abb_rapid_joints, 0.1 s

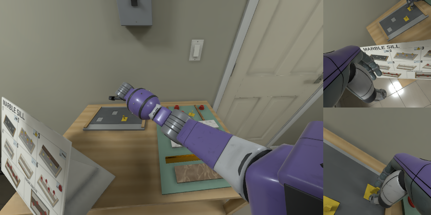R joints 89 11 -37 51 2 -81 57, 722 -224 39, 1 -7 -100, 78 -63 5, 8, tips 15 30 125, 15 64 126, 7 42 71, -10 41 63. L joints 147 30 -75 38 87 -116 -17, 559 292 423, -37 21 -91, -79 44 42, 30, tips 15 -24 125, 23 -69 125, 6 -69 125, -10 -40 66. Torso joints 391. Base. Head -33 36. Camera 172 -48 466, 67 -44 -59, -55 -83 0
T_ROB_R: MoveAbsJ [89.3,11.2,-36.7,50.6,2.2,-81.0,57.2], vmax, fine, tool0;
T_ROB_R: g_MoveTo 7.7;
T_ROB_R: Set_thumb [14.9,30.2,124.6];
T_ROB_R: Set_index [15.1,63.8,125.6];
T_ROB_R: Set_middle [6.8,41.9,70.5];
T_ROB_R: Set_ring [-10.0,41.1,63.5];
T_ROB_L: MoveAbsJ [147.4,29.5,-75.3,38.2,87.4,-115.5,-17.3], vmax, fine, tool0;
T_ROB_L: g_MoveTo 29.8;
T_ROB_L: Set_thumb [15.2,-24.4,124.6];
T_ROB_L: Set_index [23.4,-69.1,124.9];
T_ROB_L: Set_middle [5.9,-69.2,125.2];
T_ROB_L: Set_ring [-10.1,-40.2,65.8];
Set_torso [391.5];
Set_base [0.0,0.0,0.0];
Set_head [-33.4,36.3];

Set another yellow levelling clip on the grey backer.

T_ROB_R: MoveAbsJ [89.7,11.4,-36.5,51.4,2.3,-81.9,56.8], vmax, fine, tool0;
T_ROB_R: g_MoveTo 8.1;
T_ROB_R: Set_thumb [14.9,30.1,124.6];
T_ROB_R: Set_index [15.1,64.0,125.6];
T_ROB_R: Set_middle [6.8,42.3,72.2];
T_ROB_R: Set_ring [-10.1,40.9,65.0];
T_ROB_L: MoveAbsJ [147.4,29.5,-75.3,38.3,87.4,-115.6,-17.2], vmax, fine, tool0;
T_ROB_L: g_MoveTo 29.7;
T_ROB_L: Set_thumb [15.4,-24.1,124.7];
T_ROB_L: Set_middle [5.9,-69.4,125.8];
T_ROB_L: Set_ring [-10.1,-40.2,65.9];
Set_base [-0.1,0.2,0.0];
Set_head [-33.3,36.3];
